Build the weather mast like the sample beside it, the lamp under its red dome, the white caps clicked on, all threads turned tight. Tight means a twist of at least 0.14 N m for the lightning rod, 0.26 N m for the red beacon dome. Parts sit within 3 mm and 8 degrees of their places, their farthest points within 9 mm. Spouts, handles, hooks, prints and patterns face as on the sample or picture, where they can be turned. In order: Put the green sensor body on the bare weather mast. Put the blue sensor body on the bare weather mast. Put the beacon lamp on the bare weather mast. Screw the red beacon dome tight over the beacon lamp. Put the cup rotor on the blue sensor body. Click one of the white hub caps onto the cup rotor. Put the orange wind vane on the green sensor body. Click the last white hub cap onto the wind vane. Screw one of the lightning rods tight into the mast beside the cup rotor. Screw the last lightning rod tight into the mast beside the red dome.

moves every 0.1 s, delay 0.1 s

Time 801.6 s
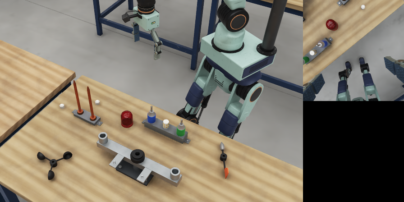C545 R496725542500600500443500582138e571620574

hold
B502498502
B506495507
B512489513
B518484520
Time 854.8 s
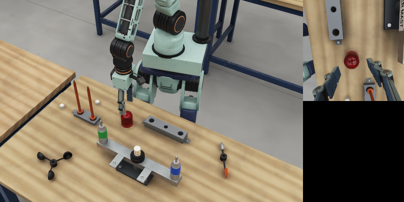C545 R474767504500600500472500404069e501624547

R499516502
R500508500501499500500
hold
R500500500
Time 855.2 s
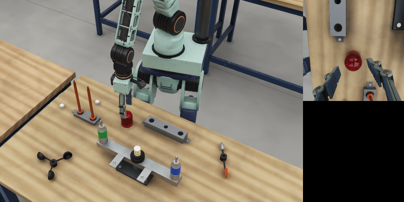C545 R474772504500600500475500403069e498626544

hold
R500501500500500500494
R500504500
R500509501
R500518501
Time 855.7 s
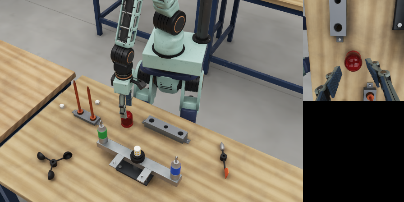C545 R474774504500600500475500403063e497627543

R500525500
R500528500
R500527500
R500519500499500500500
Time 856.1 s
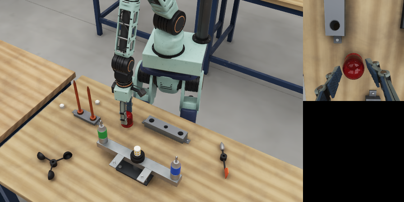C545 R474785505500600501475501403063e491633533

R500512499
R500505500
hold
hold
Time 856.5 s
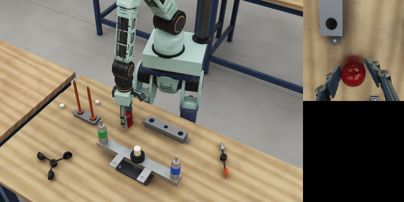C545 R474788504500600500475500403063e489635531

R500500500500500500483
hold
hold
hold
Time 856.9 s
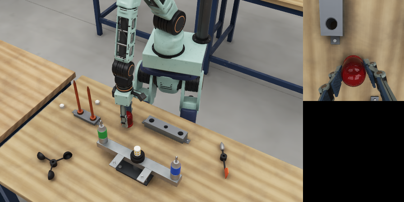C545 R474788504500600500475500403050e489635531

R500499500
R500493500500499500500
R500486499500497500500
R502475492500490500500
